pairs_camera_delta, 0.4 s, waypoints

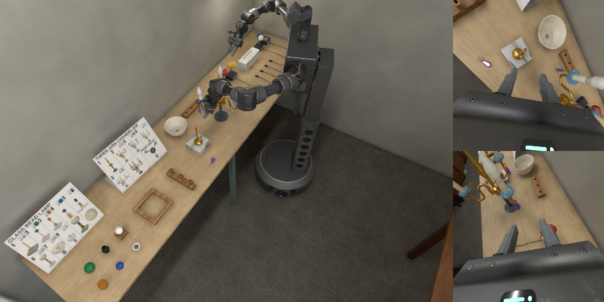R 25 -736 2328, -43 88 18, -75 -46 47, 46. L -139 -241 1954, -35 45 82, -13 -89 43, 46. Base. Camera 1752, -4 -59 -80

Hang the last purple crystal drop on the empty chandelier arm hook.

R: position x=+25 y=-57 z=-8 rotation rx=+6.4 ry=+4.5 rz=+6.7 | L: position x=-7 y=+57 z=+26 rotation rx=+0.8 ry=-5.1 rz=-17.3 | base forward=+0 left=+0 turn_left=+0.0
